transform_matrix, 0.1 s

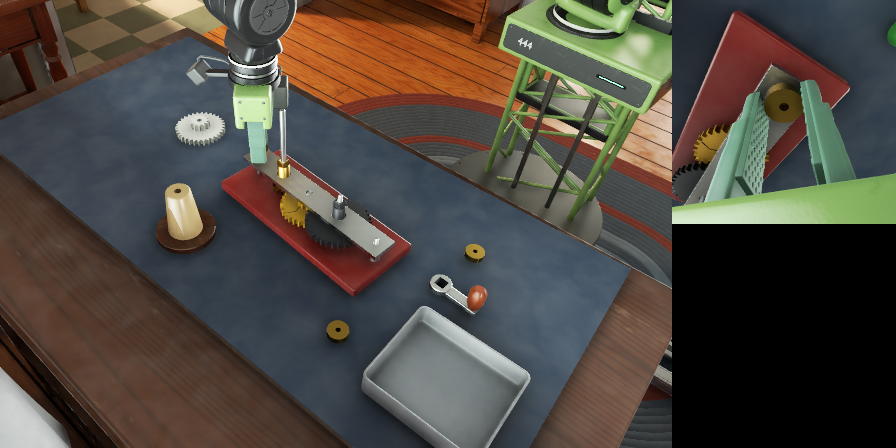R 906 -109 67, 0 0 -100, -68 -73 0, 27. Camera 1302 413 606, -51 -46 -73, -71 71 5
matrix: 0.735 -0.678 -0.003 0.906 -0.678 -0.735 0.002 -0.109 -0.003 0.000 -1.000 0.067; gripper: 0.027

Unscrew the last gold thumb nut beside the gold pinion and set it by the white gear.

matrix: 0.682 -0.732 -0.003 0.906 -0.732 -0.682 0.002 -0.109 -0.003 0.000 -1.000 0.067; gripper: 0.042
